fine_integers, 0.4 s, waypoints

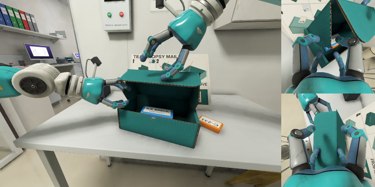R 459 -10 1031, 25 60 -76, 61 -71 -36, 85, tips 0 -49 123, 49 0 123, 0 49 123, -48 0 123. L 481 98 924, 49 -80 -35, -21 -50 84, 51, tips 0 33 123, 36 0 121, 0 -32 123, -32 0 123. Base. Head 6 21. Camera 170 9 1050, 93 9 -35, 10 -100 0
45896,-1027,103078,-24208,-7300,-6002,8475,0,-4910,12315,4909,0,12286,0,4905,12291,-4780,0,12327,48092,9839,92390,19859,974,6629,5127,0,3308,12290,3609,0,12133,0,-3160,12311,-3161,0,12316,0,0,0,970,3578

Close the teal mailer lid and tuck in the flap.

45974,-1032,102901,-24214,-7307,-5990,8504,0,-4929,12314,4928,0,12270,0,4925,12296,-5030,0,12327,47960,9806,92522,19893,942,6610,5339,0,3352,12364,3351,0,12308,0,-3319,12312,-3402,0,12300,-18,-2,0,975,3580
